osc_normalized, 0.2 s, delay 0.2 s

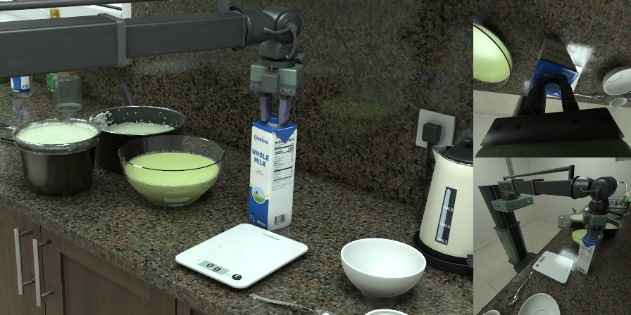R 879 -206 242, 0 0 -100, 36 -93 0, 26. Camera -286 -1144 689, 70 63 -34, 67 -74 3

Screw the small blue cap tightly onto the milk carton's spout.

[-0.003, 0.001, -0.002, -0.001, 0.003, -0.367, 1.00]
